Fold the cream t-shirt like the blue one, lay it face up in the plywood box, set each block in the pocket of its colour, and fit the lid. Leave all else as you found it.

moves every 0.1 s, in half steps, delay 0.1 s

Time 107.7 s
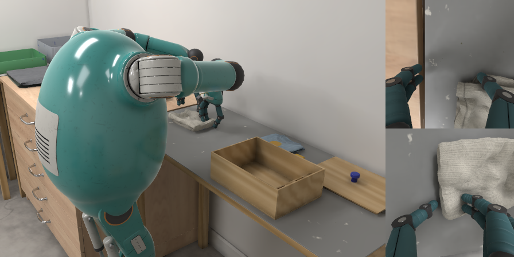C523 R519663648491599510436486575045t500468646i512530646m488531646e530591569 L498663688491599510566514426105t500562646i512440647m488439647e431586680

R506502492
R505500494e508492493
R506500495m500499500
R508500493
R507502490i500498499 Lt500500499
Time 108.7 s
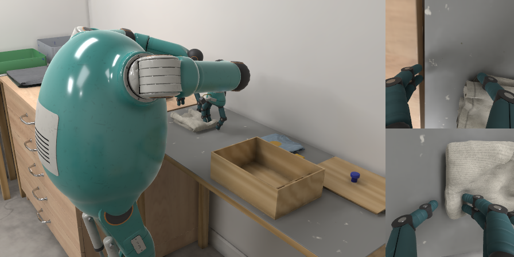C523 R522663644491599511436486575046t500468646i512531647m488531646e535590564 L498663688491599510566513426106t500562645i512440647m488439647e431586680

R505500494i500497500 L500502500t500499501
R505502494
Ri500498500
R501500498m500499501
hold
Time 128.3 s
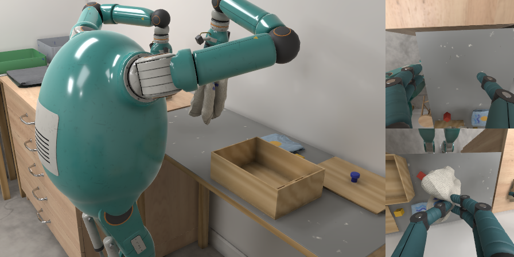C523 R517594595487598516442479579000t500495645i512509646m488508646e559556521 L471620654500600500585500553105t500562646i512440647m488439647e402561682

hold
hold
hold
hold
hold
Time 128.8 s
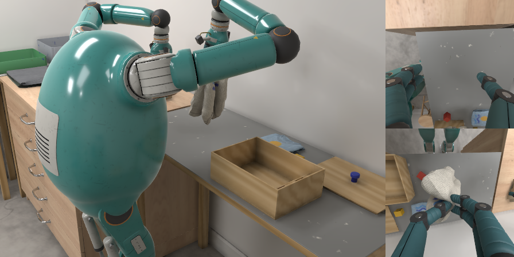C523 R517594595487598516442479579000t500495645i512509646m488508646e559556521 L471620654500600500585500553105t500562646i512440647m488439647e402561682

hold
hold
hold
hold
hold
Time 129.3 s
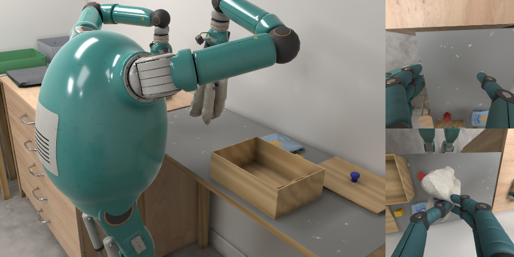C523 R517594595487598516442479579000t500495645i512509646m488508646e559556521 L471620654500600500585500553105t500562646i512440647m488439647e402561682

hold
hold
hold
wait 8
B499497500
B499491500
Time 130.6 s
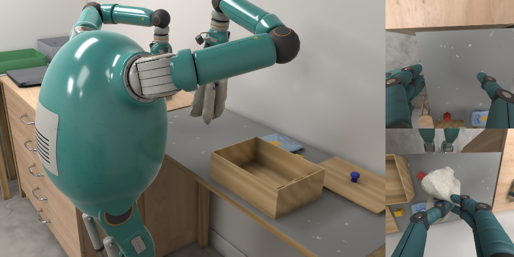C523 R517594595487598516442479579000t500495645i512509646m488508646e559556521 L471620654500600500585500553105t500562646i512440647m488439647e402561681

B498484501
B497479501
B496474501
B496470501
B496468501
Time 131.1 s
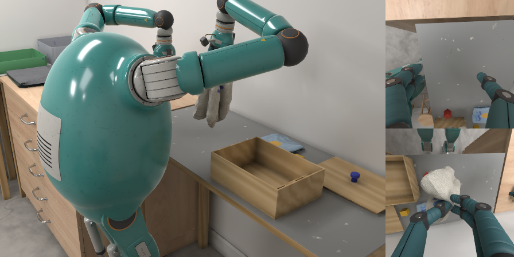C523 R522594587487598516442479579000t500495645i512509646m488508646e563556513 L475620646500600500585500553105t500562646i512440647m488439647e406561673

B495466501
B495465501
B496466501
R500498500 B496468501
B496471501
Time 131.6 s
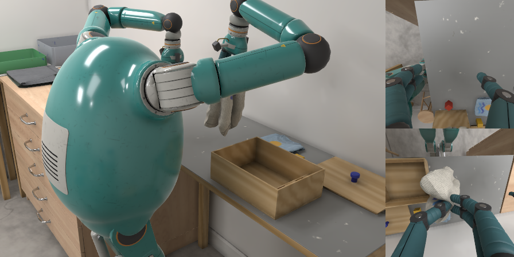C523 R530594570487598516441479578000t500495645i512509646m488508646e572556497 L484620629500600500585500553105t500562646i512440647m488439647e414561657

B496474501
B497479501
B498484501
B499490500
hold
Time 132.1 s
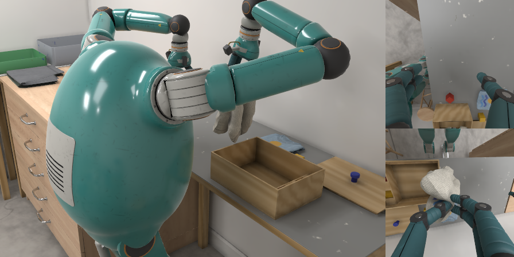C523 R537594558487598516441479578000t500495645i512509646m488508646e579556485 L490620617500600500584500554105t500562646i512440647m488439647e421561644

hold
hold
hold
hold
hold
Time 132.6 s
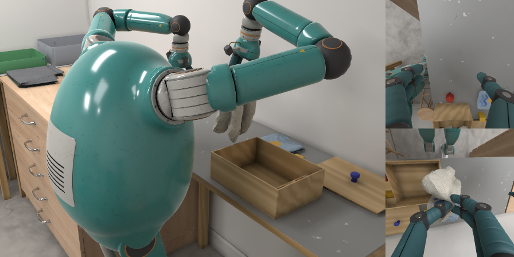C523 R537594558487598516441479578000t500495645i512509646m488508646e579556485 L490620617500600500584500554105t500562646i512440647m488439647e421561644

E499500
E484504
E456510
E422519
E396525
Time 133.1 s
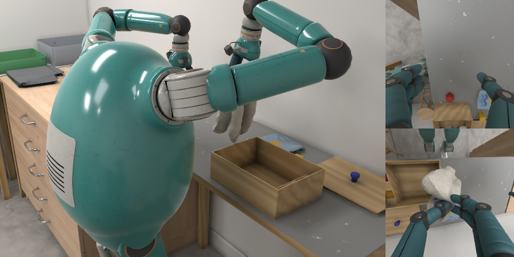C523 R537594558487598516441479578000t500495645i512509646m488508646e579556485 L490620617500600500584500554105t500562646i512440647m488439647e421561644

E385528
E392526
E417520
E451512
hold
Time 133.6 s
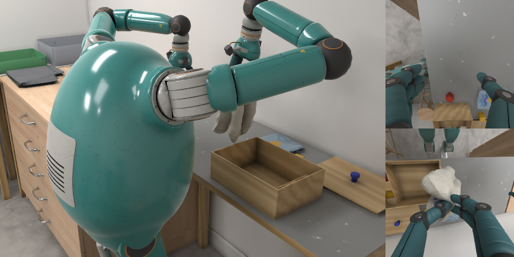C523 R537594558487598516441479578000t500495645i512509646m488508646e579556485 L490620617500600500584500554105t500562646i512440647m488439647e421561644

hold
hold
hold
hold
hold
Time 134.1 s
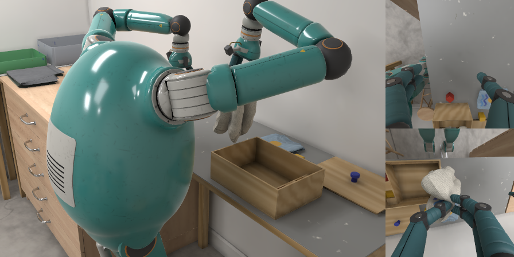C523 R537594558487598516441479578000t500495645i512509646m488508646e579556485 L490620617500600500584500554105t500562646i512440647m488439647e421561644

hold
hold
hold
hold
hold
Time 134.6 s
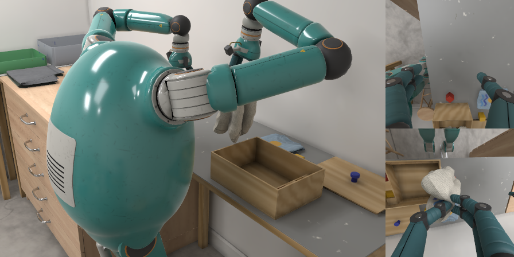C523 R537594558487598516441479578000t500495645i512509646m488508646e579556485 L490620617500600500584500554105t500562646i512440647m488439647e421561644

hold
hold
hold
hold
hold
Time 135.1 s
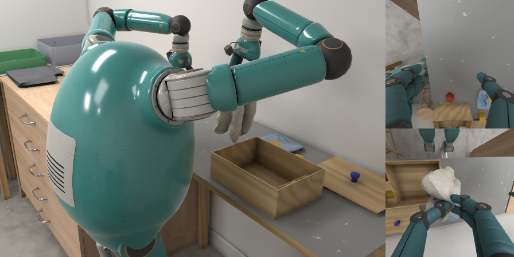C523 R537594558487598516441479578000t500495645i512509646m488508646e579556485 L490620617500600500584500554105t500562646i512440647m488439647e421561644

hold
hold
hold
R507500490
R515500479
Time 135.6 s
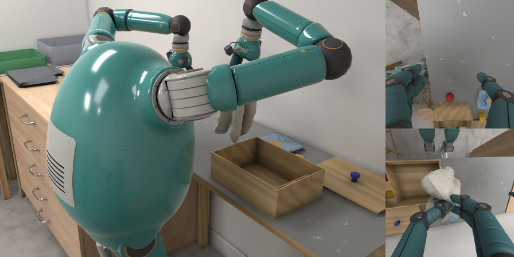C523 R537594558487598516441479578000t500495645i512509646m488508646e580556484 L490620617500600500584500554105t500562646i512440647m488439647e421561644

R518500473498500498500
R520500471
R520500471498500498500
R522500469
R524500469496500498500
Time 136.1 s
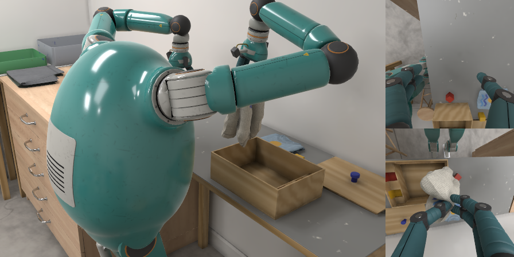C523 R543594550488598515441481579000t500495645i512509646m488508646e581557475 L490620617500600500584500554105t500562646i512440647m488439647e421561644

R524500467
R524500467498500498500
R526500464498500498500
R526502462496500498500
R526502462496500498500
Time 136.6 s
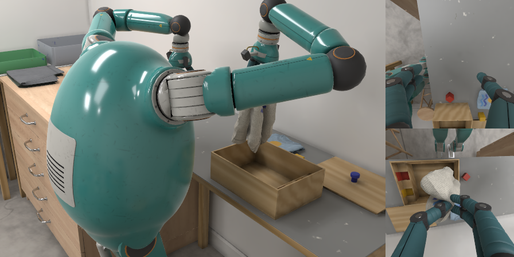C523 R549594542490599513441483579000t500495645i512509646m488508646e581557467 L490620617500600500584500554105t500562646i512440647m488439647e421561644

R528500464
R528500462498500498500
R528500460496500496500
R528502462
R528502462496502498500
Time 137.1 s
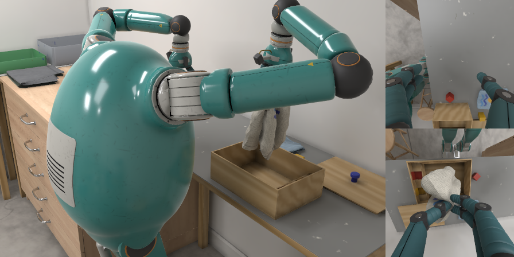C523 R557594531492599510441487579000t500495645i512509646m488508646e580558455 L490620617500600500584500554105t500562646i512440647m488439647e421561644

R528502460496502498500
R528502460496500496500e487494457
R528500460e484488459
R528500462498500498500
R528502462496500498500
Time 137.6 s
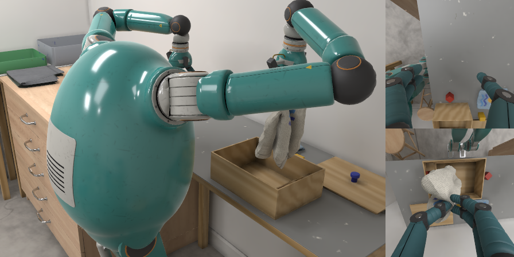C523 R565595520494600508441490580000t500495645i512509646m488508646e576556444 L490620617500600500584500554105t500562646i512440647m488439647e421561644

R530504462496500496500
R530502460496500496500
R530504458
R529506456498500498500
R531508456496500498500
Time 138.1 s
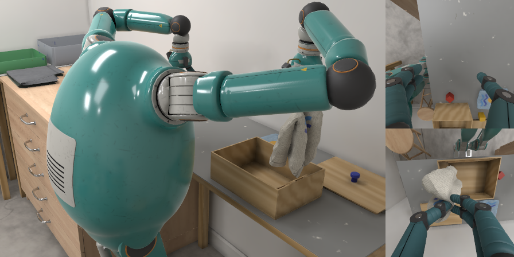C523 R574596508496600505441494580000t500495645i512509646m488508646e571555431 L490620617500600500584500554105t500562646i512440647m488439647e421561644

R533508456496500496500
R532510458
R528512462496500498500
R522514471496500498500
R517516477
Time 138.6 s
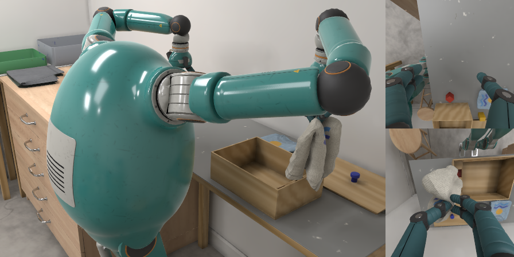C523 R582598497498600502440498580000t500495645i512509646m488508646e566555425 L490620617500600500584500554105t500562646i512440647m488439647e421561644

R511516485498500496500
R504520494496500496500
R500526500496500496500
R500530502496500496500
R500534500496500498500
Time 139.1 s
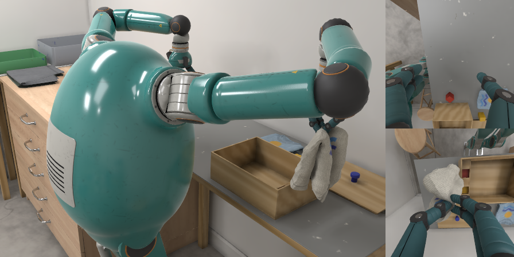C523 R585604494501600499440502580000t500495645i512509646m488508646e565555422 L490620617500600500584500554105t500562646i512440647m488439647e421561644

R500536500496500498500
R500536500
R500532502498500496500
R498526502496500496500
R496520506496500496500
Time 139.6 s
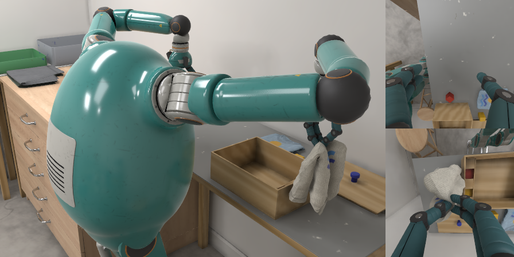C523 R585614494504600495441506580000t500495645i512509646m488508646e566558424 L490620617500600500584500554105t500562646i512440647m488439647e421561644

R491514513496500496500
R485512519496500496500
R482512527496500496500
R478510531496500496500
R474510534496500496500e525510543
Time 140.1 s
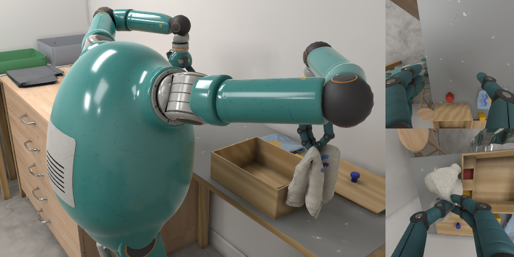C523 R581618499507599491441512580000t500495645i512509646m488508646e572563430 L490620617500600500584500554105t500562646i512440647m488439647e421561644

R474508536494500496500
R476508535
R478510533496500498500
R480512529496500498500
R481512525498500498500
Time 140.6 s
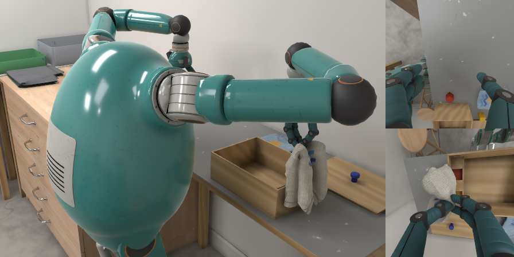C523 R575621507510599487441516579000t500496645i512508646m488508646e577565440 L490620617500600500584500554105t500562646i512440647m488439647e421561644

R481512523498500498500
R483512523498500498500
R483512523498500498500
R483514523498500498500e508500534
R485514521498500498500e506492532
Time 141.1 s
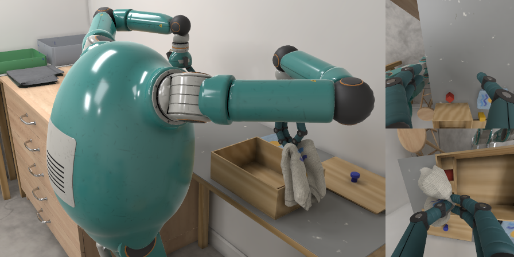C523 R570624514511598484442520579000t500495645i512508646m488508646e580569450 L490620617500600500584500554105t500562646i512440647m488439647e421561644

R485512521498500498500e506494530
R487512519498500498500
R487510519
R489510517498500498500
R489510515e502496526
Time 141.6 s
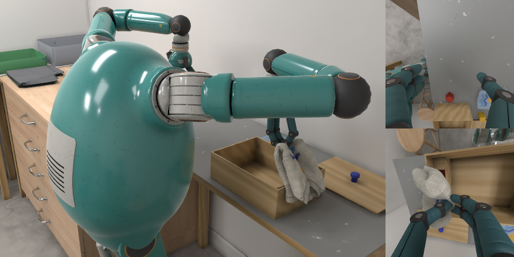C523 R565628520513597482442522578000t500495645i512508646m488508646e582570460 L490620617500600500584500554105t500562646i512440647m488439647e421561644

R489510515e501488524
R491510513e499490522
R494506508500500500500
hold
hold
